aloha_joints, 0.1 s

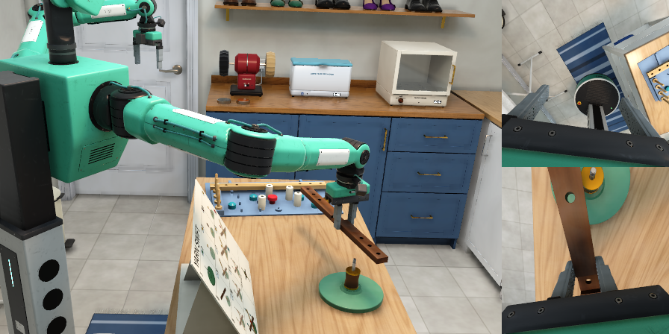R joints 92 96 -105 88 -89 77 -65, 393 -709 144, 0 0 -100, -84 54 0, 31. L joints 121 43 -103 96 -67 98 -129, 568 251 432, 0 0 -100, 0 -100 0, 110. Torso joints 729. Base. Camera -814 -1265 818, 75 55 -37, 60 -80 4
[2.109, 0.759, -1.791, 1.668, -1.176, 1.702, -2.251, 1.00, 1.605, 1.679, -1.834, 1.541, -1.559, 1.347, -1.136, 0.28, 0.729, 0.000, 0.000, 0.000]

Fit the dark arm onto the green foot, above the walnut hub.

[2.109, 0.759, -1.791, 1.668, -1.177, 1.701, -2.252, 1.00, 1.591, 1.762, -1.808, 1.511, -1.556, 1.357, -1.126, 0.00, 0.729, 0.000, 0.000, 0.000]
